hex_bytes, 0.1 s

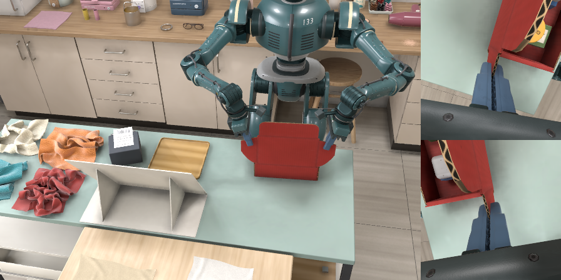R 70 1098 1226, 29 96 -5, -13 -1 -99, 2. L 332 1098 1188, -29 96 1, 8 1 100, 2. Base. Camera 1273, -4 66 75, 100 6 0

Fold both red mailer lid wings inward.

80B7E28037AC7FC911FFF80781F8038597FC6D5FFF800800800
